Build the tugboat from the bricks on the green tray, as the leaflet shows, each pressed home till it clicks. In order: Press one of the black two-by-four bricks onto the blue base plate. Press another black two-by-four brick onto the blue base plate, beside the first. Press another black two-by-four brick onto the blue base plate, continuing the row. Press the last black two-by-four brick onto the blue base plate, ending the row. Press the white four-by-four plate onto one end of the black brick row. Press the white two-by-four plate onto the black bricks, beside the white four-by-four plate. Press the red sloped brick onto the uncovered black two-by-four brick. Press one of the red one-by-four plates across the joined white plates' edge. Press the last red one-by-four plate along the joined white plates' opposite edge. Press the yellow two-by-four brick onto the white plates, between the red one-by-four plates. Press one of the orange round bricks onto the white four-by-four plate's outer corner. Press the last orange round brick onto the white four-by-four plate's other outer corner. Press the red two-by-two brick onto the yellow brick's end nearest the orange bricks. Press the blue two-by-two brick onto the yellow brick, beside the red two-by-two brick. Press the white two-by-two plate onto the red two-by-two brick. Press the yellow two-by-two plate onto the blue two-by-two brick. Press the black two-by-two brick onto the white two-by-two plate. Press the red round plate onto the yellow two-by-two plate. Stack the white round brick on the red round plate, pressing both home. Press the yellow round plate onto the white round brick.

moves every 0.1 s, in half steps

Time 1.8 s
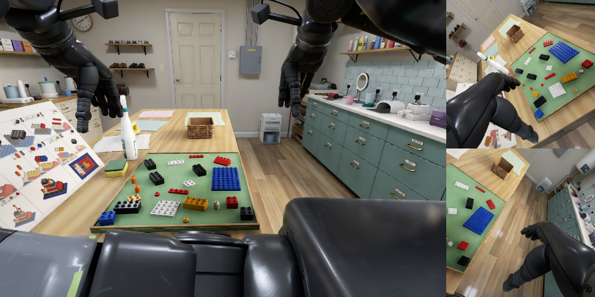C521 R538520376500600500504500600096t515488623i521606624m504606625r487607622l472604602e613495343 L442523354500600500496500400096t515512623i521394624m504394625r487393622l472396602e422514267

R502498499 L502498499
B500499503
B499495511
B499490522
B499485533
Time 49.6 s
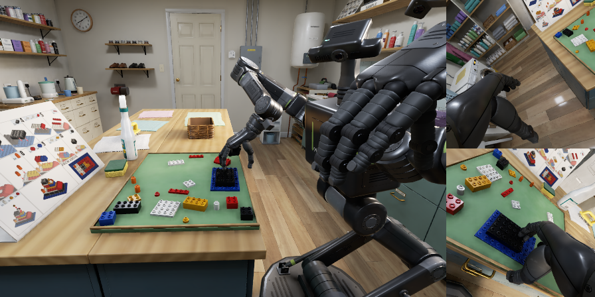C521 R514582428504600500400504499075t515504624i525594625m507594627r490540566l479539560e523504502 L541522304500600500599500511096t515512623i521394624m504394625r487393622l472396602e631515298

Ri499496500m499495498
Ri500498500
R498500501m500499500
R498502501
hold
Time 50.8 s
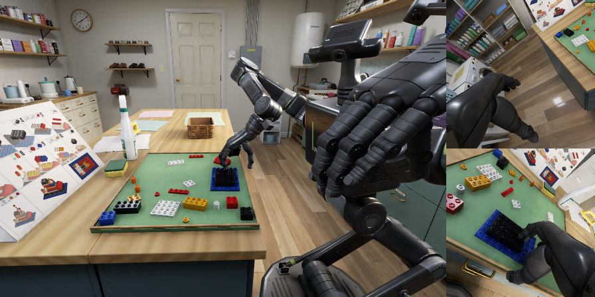C521 R514582429504600500400504499070t515504624i524589625m506590625r490540566l479539560e523505502 L540526303500600504599500513096t515512623i521394624m504394625r487393622l472396602e631517297

L477554491517496499500e476560471
L465566498519496498500e463568468
L453574513520496499500e452580467
L440578528519500498500e435584468
L429576549516504497500e420580473
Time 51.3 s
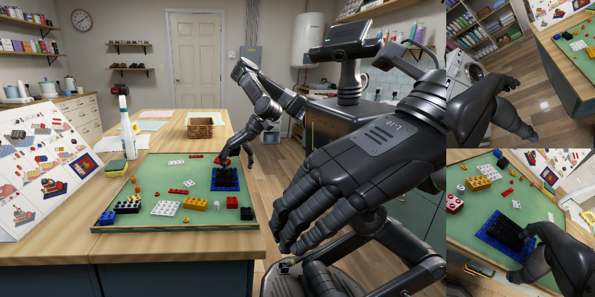C521 R514582428504600500400504499070t515504624i524589625m506590625r490540566l479539560e523505502 L529544306501598520599497514096t515512623i521394624m504394625r487393622l472396602e620535289

L420572569512508495500
L416560590507512496500e392558488
L416550609502514496500e381542497
L419536622497516500500e378522510
L427522628490518503500e380504518
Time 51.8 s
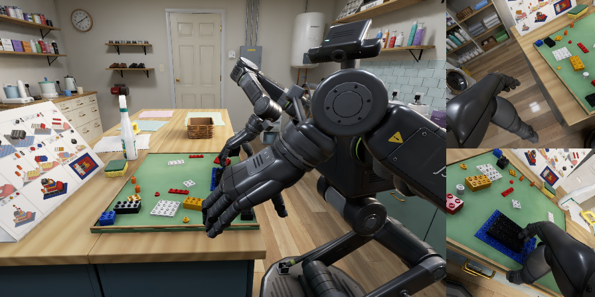C521 R513582428504600500400504499070t515504624i524589625m506590625r490540566l479539560e523505502 L509557330506597523600493503096t515512623i521394624m504394625r487393622l472396602e593547287

L436514633485520504500e384490526
L451506623482518507500e395478533
L464500613481514508500e407470535
L472496598481512508500e423464535
L481496581484510508500e437468534
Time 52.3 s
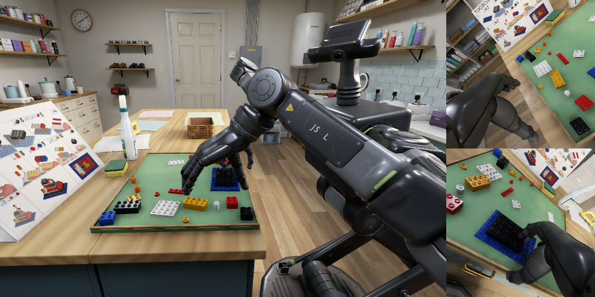C521 R513582428504600500400504499070t515504624i524589625m506590625r490540566l479539560e523505502 L497558357503600506599497490096t515512623i521394624m504394625r487393622l472396602e568542294

L488496561486508509500e456474526
L494498544489506506500e468480521
L498496525e483488511
Le494494505
hold
